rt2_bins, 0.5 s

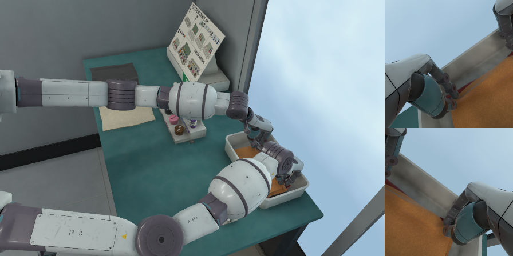R 1050 -206 50, 1 -1 -100, 100 9 1, 0, tips 22 49 152, 29 67 153, 6 69 153. L 1047 -6 55, 1 0 -100, -100 6 -1, 0, tips 24 -44 153, 37 -59 154, 6 -55 152. Base. Camera 457 -675 968, 28 65 -70, 93 -36 4

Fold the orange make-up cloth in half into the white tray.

0 128 128 134 128 128 128 200 125 96 138 129 152 135 128 145 132 128 128 133 128 128 128 205 126 156 136 129 97 135 128 108 131 128 128 128
